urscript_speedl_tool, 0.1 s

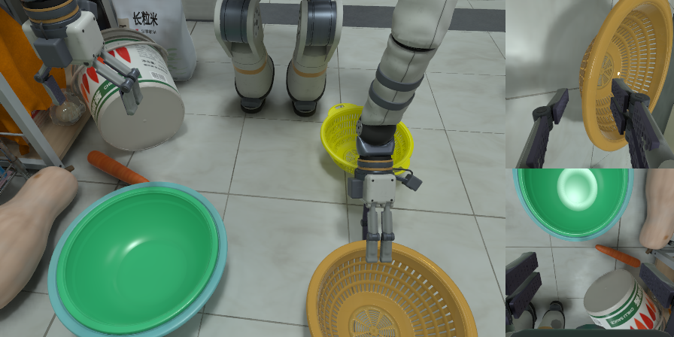R -268 356 453, 0 100 0, -99 0 13, 120. L 216 611 320, 0 76 -65, 1 -65 -76, 56. Camera 712, -2 76 65, 100 3 0

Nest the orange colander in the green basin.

speedl(in_tool([0.000, 0.000, 0.000, 0.00, 0.00, 0.00]), a=5) # right
rq_move(0) # right
speedl(in_tool([-0.004, 0.005, 0.013, 0.00, 0.00, 0.00]), a=5) # left
rq_move(137) # left
